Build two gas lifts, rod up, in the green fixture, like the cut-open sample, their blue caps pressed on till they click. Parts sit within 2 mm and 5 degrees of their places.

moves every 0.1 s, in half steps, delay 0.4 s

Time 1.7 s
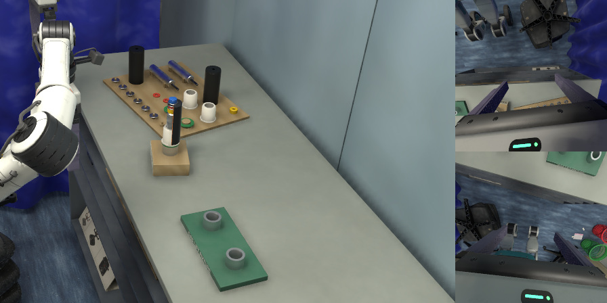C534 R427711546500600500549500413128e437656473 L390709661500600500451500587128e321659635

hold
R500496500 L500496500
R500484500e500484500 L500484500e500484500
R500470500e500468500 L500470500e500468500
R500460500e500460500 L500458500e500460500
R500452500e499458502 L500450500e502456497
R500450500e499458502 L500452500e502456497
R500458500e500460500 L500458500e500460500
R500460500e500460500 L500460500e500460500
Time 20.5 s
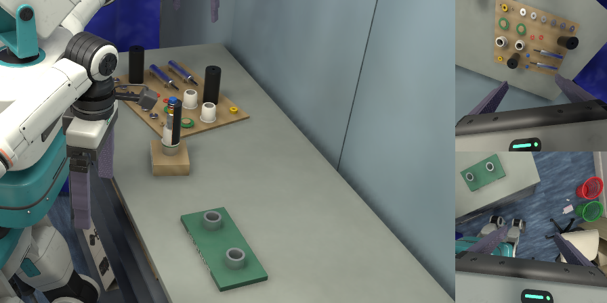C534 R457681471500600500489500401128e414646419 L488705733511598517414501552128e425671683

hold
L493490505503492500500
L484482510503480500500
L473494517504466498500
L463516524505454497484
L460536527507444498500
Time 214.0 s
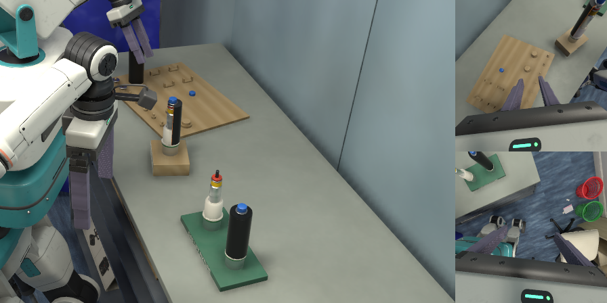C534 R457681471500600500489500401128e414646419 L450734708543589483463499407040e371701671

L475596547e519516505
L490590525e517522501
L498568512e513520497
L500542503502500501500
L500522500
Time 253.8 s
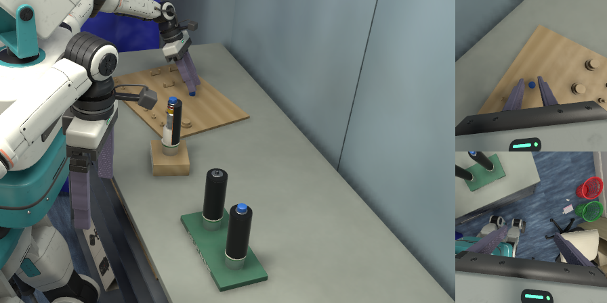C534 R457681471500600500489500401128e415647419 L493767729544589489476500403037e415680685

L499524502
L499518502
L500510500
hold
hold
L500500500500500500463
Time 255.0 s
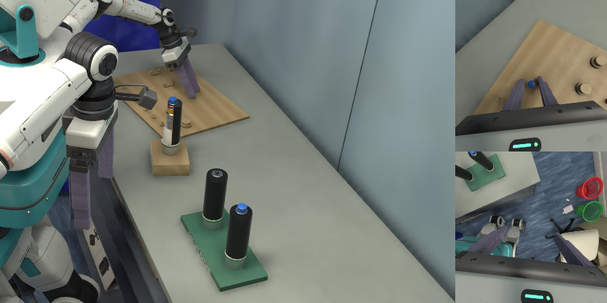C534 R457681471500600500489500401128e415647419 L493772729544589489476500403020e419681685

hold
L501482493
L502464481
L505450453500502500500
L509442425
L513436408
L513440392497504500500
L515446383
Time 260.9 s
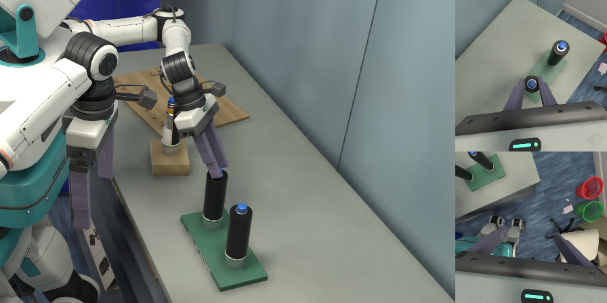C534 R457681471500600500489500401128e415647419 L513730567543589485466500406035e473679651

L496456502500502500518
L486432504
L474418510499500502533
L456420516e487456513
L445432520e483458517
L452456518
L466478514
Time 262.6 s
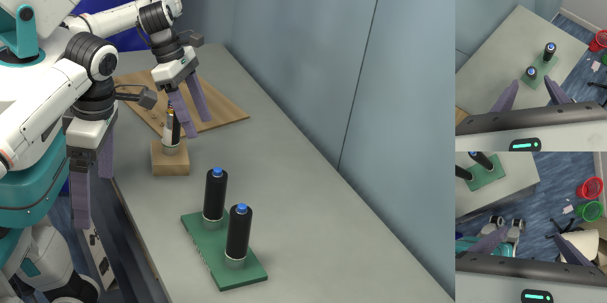C534 R457681471500600500489500401128e415647419 L499705572543589484465500406071e469666655

hold
hold
hold
hold
hold
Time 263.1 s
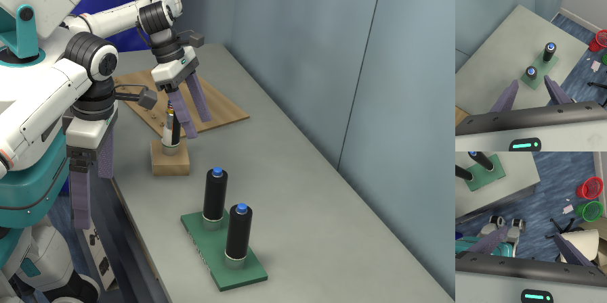C534 R457681471500600500489500401128e415647419 L499705572543589484465500406071e469666655

hold
hold
hold
hold
hold
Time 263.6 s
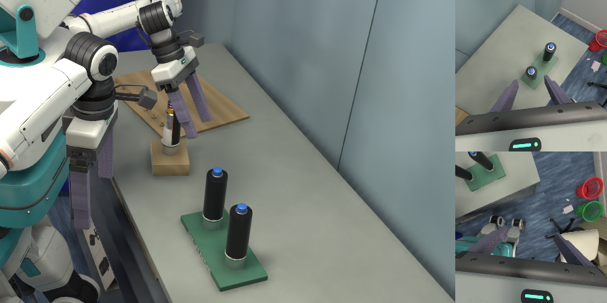C534 R457681471500600500489500401128e415647419 L499705572543589484465500406071e469666655

done
